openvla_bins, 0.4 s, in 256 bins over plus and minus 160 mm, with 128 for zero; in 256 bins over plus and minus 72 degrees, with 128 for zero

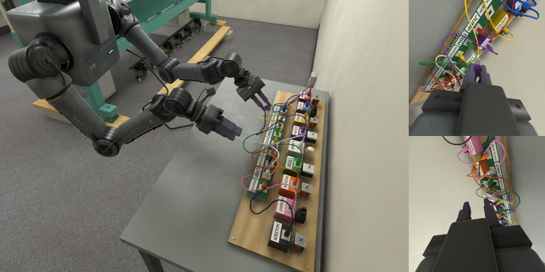R 99 -8 778, 86 48 16, -35 34 88, 33. L 239 -119 929, 68 66 33, 73 -62 -28, 15. Base. Camera 734, 0 -72 -69

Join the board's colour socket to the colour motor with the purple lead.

128 128 127 95 109 122 89 161 117 157 93 96 114 0 128 128 128
